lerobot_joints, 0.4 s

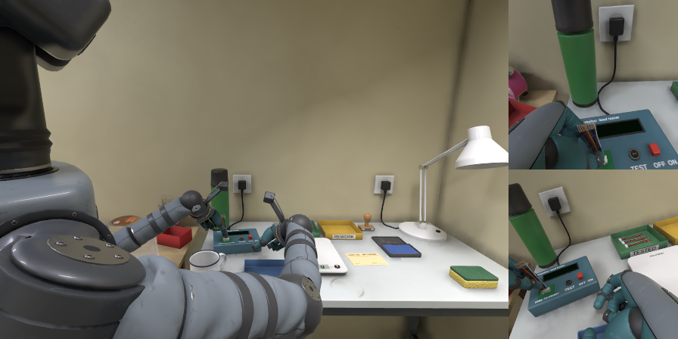R joints 61 8 -57 54 -96 47 -159, 557 114 93, -30 68 -67, 94 35 -6, 14, tips 17 26 107, 17 68 108, 6 43 74, -10 40 66, -21 39 60. L joints 27 28 -16 101 1 -85 90, 560 279 81, 48 -22 -85, -43 -90 -1, 0, tips 15 -40 124, 17 -52 125, 6 -46 62, -10 -43 56, -22 -42 51. Torso joints 640. Camera 54 -381 471, 69 70 -20, 71 -70 0
{"right_j1.pos": 60.9, "right_j2.pos": 7.7, "right_j3.pos": -56.9, "right_j4.pos": 54.0, "right_j5.pos": -95.8, "right_j6.pos": 47.3, "right_j7.pos": -158.7, "right_grip.pos": 15, "right_thumb_x.pos": 17.2, "right_thumb_y.pos": 26.0, "right_thumb_z.pos": 106.6, "right_index_x.pos": 17.5, "right_index_y.pos": 67.6, "right_index_z.pos": 107.9, "right_middle_x.pos": 6.2, "right_middle_y.pos": 43.1, "right_middle_z.pos": 73.8, "right_ring_x.pos": -9.7, "right_ring_y.pos": 40.4, "right_ring_z.pos": 65.9, "right_little_x.pos": -21.1, "right_little_y.pos": 38.8, "right_little_z.pos": 59.9, "left_j1.pos": 26.9, "left_j2.pos": 28.3, "left_j3.pos": -16.0, "left_j4.pos": 101.4, "left_j5.pos": 1.2, "left_j6.pos": -84.6, "left_j7.pos": 89.9, "left_grip.pos": 0, "left_thumb_x.pos": 14.8, "left_thumb_y.pos": -40.0, "left_thumb_z.pos": 124.0, "left_index_x.pos": 16.5, "left_index_y.pos": -52.1, "left_index_z.pos": 125.5, "left_middle_x.pos": 6.2, "left_middle_y.pos": -45.5, "left_middle_z.pos": 62.4, "left_ring_x.pos": -9.9, "left_ring_y.pos": -43.1, "left_ring_z.pos": 56.0, "left_little_x.pos": -21.9, "left_little_y.pos": -42.0, "left_little_z.pos": 50.6, "t1.pos": 640.3}

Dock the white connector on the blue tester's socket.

{"right_j1.pos": 61.0, "right_j2.pos": 7.6, "right_j3.pos": -56.9, "right_j4.pos": 53.7, "right_j5.pos": -95.7, "right_j6.pos": 47.4, "right_j7.pos": -158.9, "right_grip.pos": 15, "right_thumb_x.pos": 17.1, "right_thumb_y.pos": 25.9, "right_thumb_z.pos": 106.6, "right_index_x.pos": 17.5, "right_index_y.pos": 67.6, "right_index_z.pos": 107.9, "right_middle_x.pos": 6.2, "right_middle_y.pos": 43.1, "right_middle_z.pos": 73.9, "right_ring_x.pos": -9.8, "right_ring_y.pos": 40.3, "right_ring_z.pos": 65.4, "right_little_x.pos": -20.9, "right_little_y.pos": 38.7, "right_little_z.pos": 59.9, "left_j1.pos": 26.6, "left_j2.pos": 28.2, "left_j3.pos": -16.1, "left_j4.pos": 100.7, "left_j5.pos": 0.9, "left_j6.pos": -83.7, "left_j7.pos": 90.1, "left_grip.pos": 0, "left_thumb_x.pos": 16.5, "left_thumb_y.pos": -48.8, "left_thumb_z.pos": 121.1, "left_index_x.pos": 18.5, "left_index_y.pos": -44.1, "left_index_z.pos": 122.6, "left_middle_x.pos": 6.2, "left_middle_y.pos": -45.5, "left_middle_z.pos": 62.3, "left_ring_x.pos": -10.0, "left_ring_y.pos": -43.3, "left_ring_z.pos": 55.9, "left_little_x.pos": -21.6, "left_little_y.pos": -42.0, "left_little_z.pos": 50.5, "t1.pos": 640.3}
